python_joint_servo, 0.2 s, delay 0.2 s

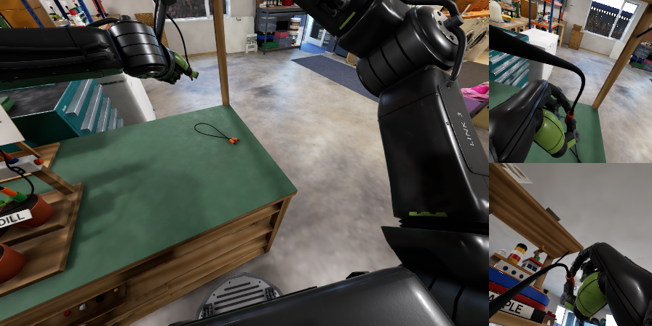R joints 115 18 -76 75 -4 -58 82, 650 -66 647, 100 0 -7, 7 -8 99, 2, tips 19 33 107, 20 57 108, 6 45 62, -10 43 56, -22 42 51. L joints 122 26 -107 96 56 -59 140, 628 25 318, 52 -60 -61, -79 -61 -8, 2, tips 17 -34 106, 19 -57 108, 6 -45 63, -10 -42 56, -22 -42 51. Torso joints 376. Base. Camera 101 -17 493, 65 -14 -74, -21 -98 0
right.servo_j([2.014, 0.312, -1.319, 1.304, -0.077, -1.019, 1.439])
right.gripper.move(0.002)
right.move_thumb(0.019, 0.033, 0.107)
right.move_index(0.020, 0.057, 0.108)
right.move_middle(0.006, 0.045, 0.062)
right.move_ring(-0.010, 0.043, 0.056)
right.move_little(-0.022, 0.042, 0.051)
left.servo_j([2.126, 0.455, -1.875, 1.673, 0.976, -1.021, 2.442])
left.gripper.move(0.002)
left.move_thumb(0.017, -0.034, 0.106)
left.move_index(0.019, -0.057, 0.108)
left.move_middle(0.006, -0.045, 0.063)
left.move_ring(-0.010, -0.042, 0.056)
left.move_little(-0.022, -0.042, 0.051)
torso.move(0.376)
base.move(0.000, 0.000, 0.000)

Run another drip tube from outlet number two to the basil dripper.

right.servo_j([1.932, 0.433, -1.255, 1.539, 0.091, -1.291, 1.487])
right.gripper.move(0.000)
right.move_thumb(0.020, 0.040, 0.103)
right.move_index(0.020, 0.048, 0.104)
right.move_little(-0.022, 0.042, 0.050)
left.servo_j([2.189, 0.457, -1.848, 1.518, 1.220, -0.999, 2.179])
left.gripper.move(0.000)
left.move_thumb(0.018, -0.041, 0.103)
left.move_index(0.020, -0.049, 0.103)
left.move_middle(0.006, -0.044, 0.063)
left.move_ring(-0.010, -0.042, 0.057)
left.move_little(-0.021, -0.042, 0.051)
